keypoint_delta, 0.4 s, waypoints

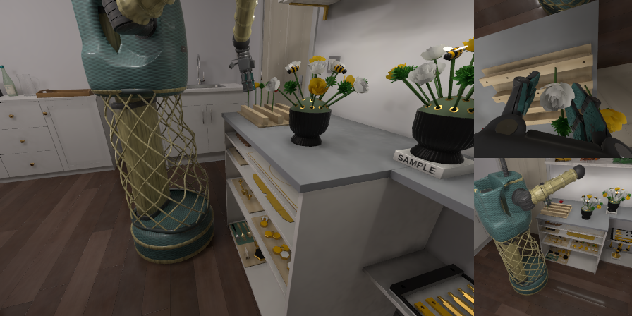R 65 113 1210, 19 98 -5, 24 0 97, 57. Base. Camera 1146, 0 40 92, 100 1 0

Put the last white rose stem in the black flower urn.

R500503499506500526494499476 B500500500
